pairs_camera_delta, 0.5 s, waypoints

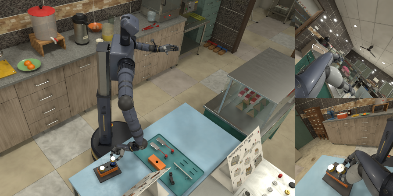R -223 400 1634, -56 83 5, -71 -51 49, 14, tips 15 26 124, 15 67 125, 7 43 65, -10 41 58, -21 39 54. L 224 -425 2211, 51 54 -66, -82 53 -20, 96, tips 15 12 123, 21 -106 124, 4 -106 125, -13 -107 122, -28 -104 102. Base. Camera 2308, 9 -74 -67

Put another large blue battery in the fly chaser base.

R: position x=-5 y=+4 z=+2 rotation rx=-0.6 ry=-2.2 rz=+0.2 grip=-14 thumb thumb_x=+1 thumb_y=+19 thumb_z=-6 index index_x=+3 index_y=-20 index_z=-6 middle middle_x=+0 middle_y=+0 middle_z=+0 ring ring_x=+0 ring_y=+0 ring_z=+0 little little_x=+1 little_y=+0 little_z=+0 | L: position x=+0 y=+0 z=+1 | base forward=+0 left=+0 turn_left=+0.0
